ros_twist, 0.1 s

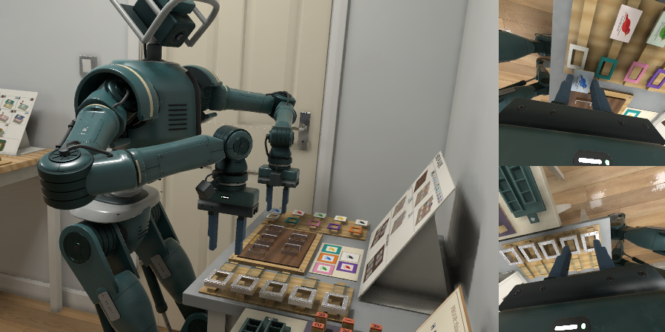R 354 -296 910, 0 -1 -100, -100 -1 0, 43. L 346 164 855, 1 1 -100, 100 -1 1, 33. Base. Camera 648 -1158 1282, -28 93 -22, 95 30 6

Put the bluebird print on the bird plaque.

right_twist: {linear: {x: 0.000, y: 0.000, z: 0.000}, angular: {x: 0.00, y: 0.00, z: 0.00}}
right_gripper: {position: 0.043}
left_twist: {linear: {x: 0.026, y: -0.225, z: 0.000}, angular: {x: 0.00, y: 0.00, z: 0.00}}
left_gripper: {position: 0.027}
cmd_vel: {linear: {x: 0.000, y: 0.000}, angular: {z: 0.00}}
